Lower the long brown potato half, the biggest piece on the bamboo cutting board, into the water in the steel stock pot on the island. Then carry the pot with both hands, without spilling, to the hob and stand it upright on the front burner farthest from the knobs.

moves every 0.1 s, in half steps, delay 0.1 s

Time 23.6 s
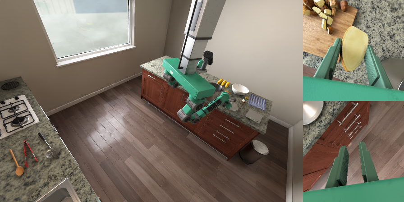C541 R745735505560579512519501402022e636739467 L706727686526585545586501449045e624721608

L589500402493530504500
L586504402494530503500
L588504401494528503500
L586506402496526504500
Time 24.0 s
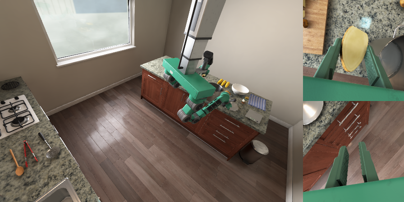C541 R745735505560579512519501402022e636739467 L724727665532588535573501432045e632716602

L586506402496526504500
L585504404496524504500
L581504408497522503500
L571502421499518501500
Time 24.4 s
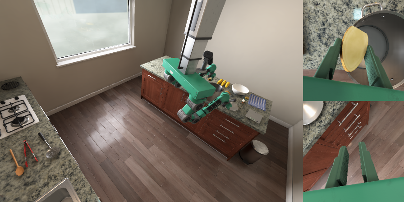C541 R745735505560579512519501402022e636739467 L742729645534590526559501420045e640709596

L557502435499512501500
L540500455499508501500
L525500472
L513502487500502500500
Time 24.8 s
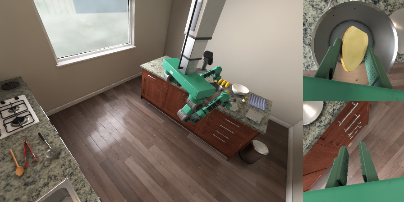C541 R745735505560579512519501402022e636739467 L755729631535591522551501414045e646700591

L504500496500502500500
hold
L500498500
L500504500
